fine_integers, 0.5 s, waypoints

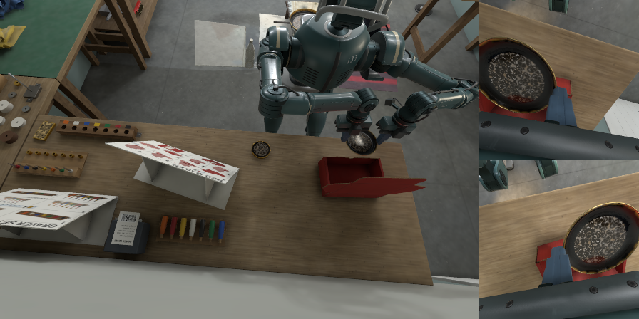R 350 84 144, 14 12 -98, 0 99 12, 0. L 358 224 145, 14 -4 -99, 0 100 -4, 0. Base. Camera 769 -344 906, -38 1 -93, -3 100 2
35029,8417,14400,177,29973,1862,0,35754,22438,14518,-37,29971,-575,0,0,0,0

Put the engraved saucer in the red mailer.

44000,8048,12599,55,29983,2187,0,44826,20837,12665,-22,29957,-833,0,-5,4,-1
